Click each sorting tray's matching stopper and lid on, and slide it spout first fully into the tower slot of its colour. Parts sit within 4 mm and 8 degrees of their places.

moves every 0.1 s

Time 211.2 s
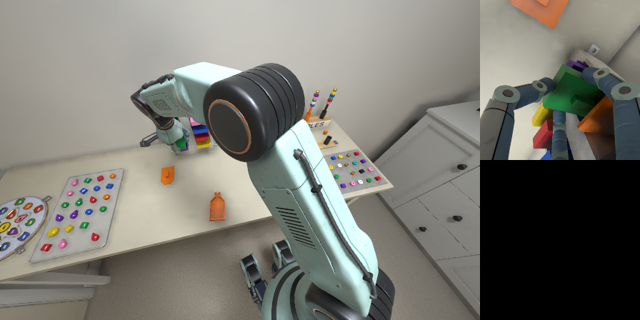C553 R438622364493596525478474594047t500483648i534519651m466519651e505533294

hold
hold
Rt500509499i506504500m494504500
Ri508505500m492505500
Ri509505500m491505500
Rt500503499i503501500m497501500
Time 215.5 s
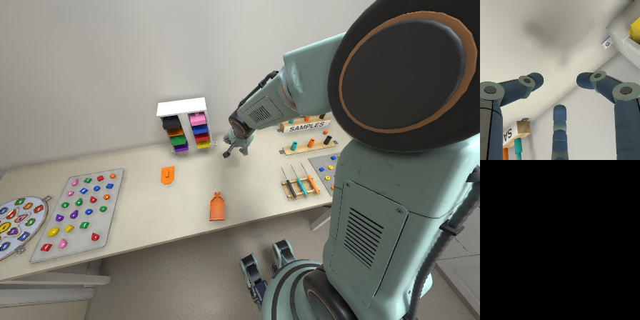C553 R503625369492588546457455578046t500469646i527516647m473515647e536513280

R560502515496495493500
R560502517496494494500
R559503517497494494500
R559504519497494494500
R560504520496494494500
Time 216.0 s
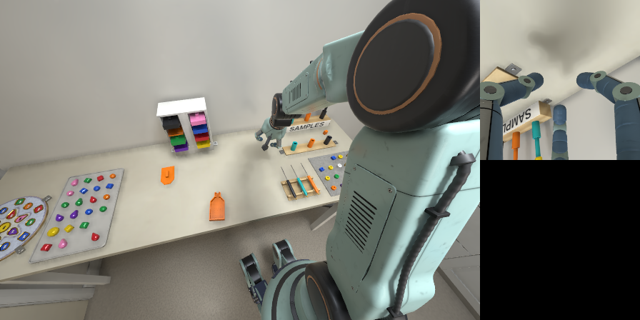C553 R536627377496592539444465576046t500469646i527516647m473515647e542515286

R559503522496494494500
R557503523496494494500
R556504524496494495500
R557504525496494495500
R557504525496495495500
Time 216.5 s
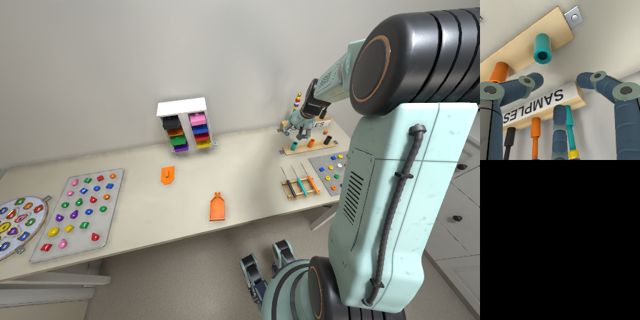C553 R567628389500595531433477571046t500469646i527516647m473515647e551522299

R557504524496495495500
R557504524496494495500
R557503525496494495500
R555504525496494495500
R553506524496494495500
